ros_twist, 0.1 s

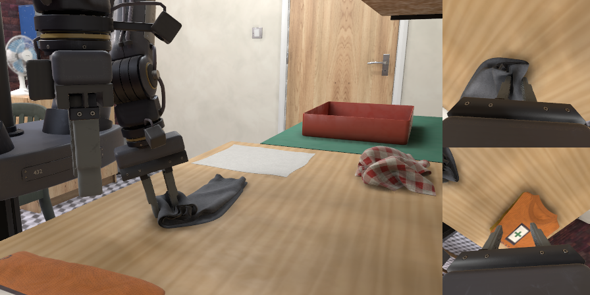R 529 -300 163, 0 0 -100, 77 -64 0, 60. L 444 -42 23, 16 16 -97, -70 -68 -22, 23. Base. Camera 831 -594 281, -44 87 -22, 89 45 0

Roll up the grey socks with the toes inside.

right_twist: {linear: {x: 0.000, y: 0.000, z: 0.000}, angular: {x: 0.00, y: 0.00, z: 0.00}}
right_gripper: {position: 0.060}
left_twist: {linear: {x: 0.005, y: 0.003, z: 0.003}, angular: {x: 0.00, y: 0.00, z: 0.00}}
left_gripper: {position: 0.013}
cmd_vel: {linear: {x: 0.000, y: 0.000}, angular: {z: 0.00}}
